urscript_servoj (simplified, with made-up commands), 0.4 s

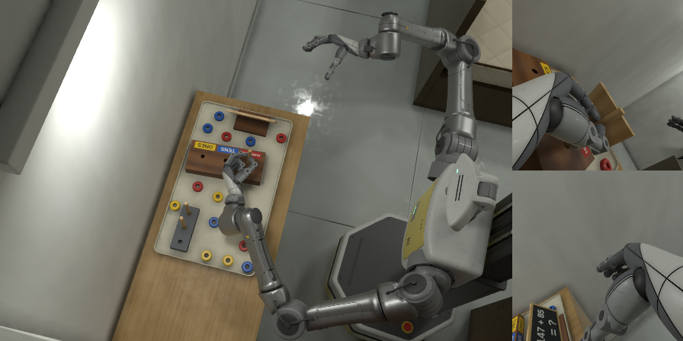R joints 9 84 21 114 -106 58 -93, 580 -397 1012, 55 61 -57, 76 -65 4, 104, tips 9 -10 133, 25 112 135, 6 113 135, -11 113 131. L joints 55 37 -40 92 113 -32 44, 693 -50 890, -38 -92 -6, -93 37 5, 0, tips 18 -42 122, 19 -65 124, 7 -48 73, -11 -45 65. Torso joints 506. Camera 484 617 2517, 10 -36 -93, -95 -32 2
right: servoj([0.1491, 1.4672, 0.3675, 1.9857, -1.8509, 1.0158, -1.6155])
right: rq_move(0)
right: set_thumb([0.009, -0.010, 0.133])
right: set_index([0.025, 0.112, 0.135])
right: set_middle([0.006, 0.113, 0.135])
right: set_ring([-0.011, 0.113, 0.131])
left: servoj([0.9549, 0.6421, -0.7013, 1.6028, 1.9697, -0.5646, 0.7756])
left: rq_move(255)
left: set_thumb([0.018, -0.042, 0.122])
left: set_index([0.019, -0.065, 0.124])
left: set_middle([0.007, -0.048, 0.073])
left: set_ring([-0.011, -0.045, 0.065])
set_torso([0.506])

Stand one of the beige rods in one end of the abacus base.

right: set_middle([0.007, 0.113, 0.135])
left: servoj([0.9321, 0.6237, -0.6927, 1.5850, 1.9719, -0.5749, 0.7398])
left: set_thumb([0.017, -0.045, 0.121])
left: set_index([0.019, -0.062, 0.123])
